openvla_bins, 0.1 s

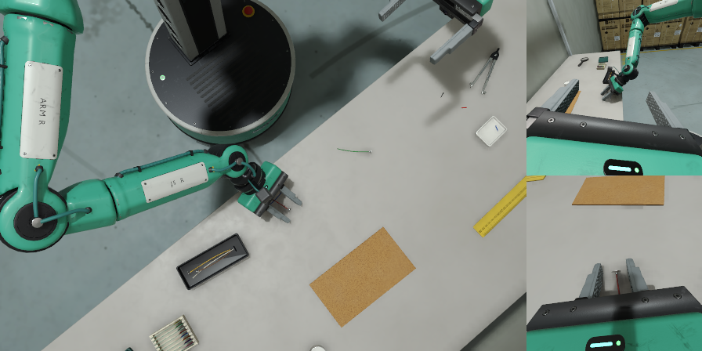R 62 79 988, 66 52 54, -57 82 -9, 38. L 247 -238 713, -73 67 13, -60 -72 36, 110. Camera 1005, 0 -12 -99

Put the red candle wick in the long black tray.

128 128 127 128 128 129 26 128 128 128 128 128 128 255
